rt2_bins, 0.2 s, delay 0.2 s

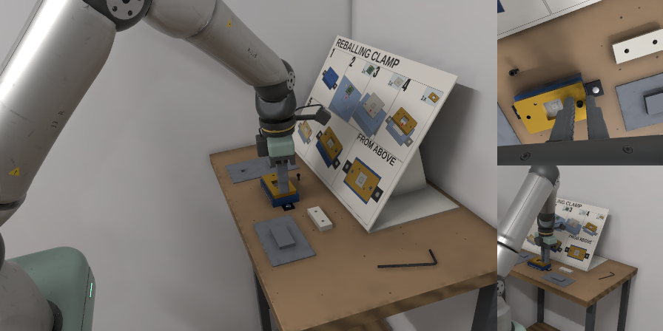R 538 210 43, 0 0 -100, -22 -97 0, 13. Camera 332 -482 482, 17 86 -47, 96 -25 -11

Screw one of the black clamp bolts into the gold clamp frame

0 128 128 128 128 128 192 255
